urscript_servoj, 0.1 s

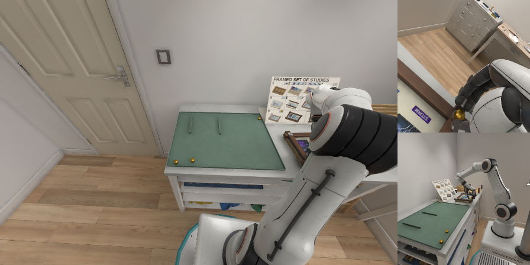R joints 27 24 87 -67 120 96, 453 -325 70, -1 0 -100, -94 -33 1, 27, tips 21 42 176, 34 90 178, 9 90 178, -14 57 94, -30 55 84. Torso joints 340. Base. Camera 22 167 609, 70 10 -71, 15 -99 0
servoj([0.4670, 0.4152, 1.5154, -1.1699, 2.0865, 1.6840])
rq_move(205)
set_thumb([0.021, 0.042, 0.176])
set_index([0.034, 0.090, 0.178])
set_middle([0.009, 0.090, 0.178])
set_ring([-0.014, 0.057, 0.094])
set_little([-0.030, 0.055, 0.084])
set_torso([0.340])
set_base([0.000, 0.000, 0.0000])

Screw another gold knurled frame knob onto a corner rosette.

servoj([0.4657, 0.4137, 1.5051, -1.1813, 2.1049, 1.6716])
set_middle([0.008, 0.090, 0.178])
set_ring([-0.014, 0.057, 0.093])
set_base([0.000, 0.000, -0.0002])
